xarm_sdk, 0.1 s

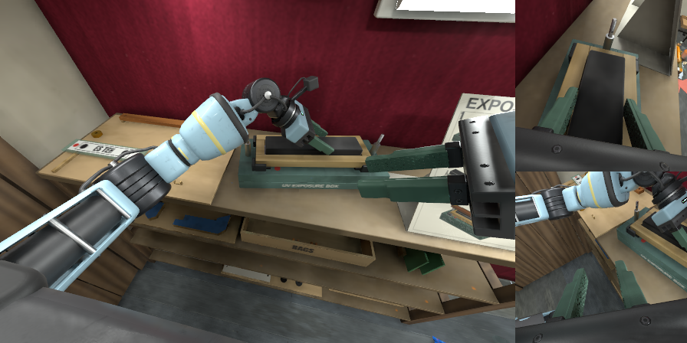R 390 -89 257, 28 77 -58, 94 -34 -1, 36. L 642 -74 112, 15 -80 -57, -98 -19 0, 58. Base. Camera 212 16 427, 67 14 -73, 20 -98 0
right.set_servo_cartesian([389.5, -88.9, 256.6, -179.3, -54.7, 69.3])
right.set_gripper_position(281)
left.set_servo_cartesian([642.3, -74.2, 111.5, -179.5, -55.0, -79.7])
left.set_gripper_position(451)
base.move(0.0, 0.0, 0.0)

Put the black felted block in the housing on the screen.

right.set_servo_cartesian([389.3, -88.8, 256.6, -179.3, -54.7, 69.3])
left.set_servo_cartesian([642.3, -74.2, 107.5, -179.3, -55.0, -79.9])
left.set_gripper_position(386)
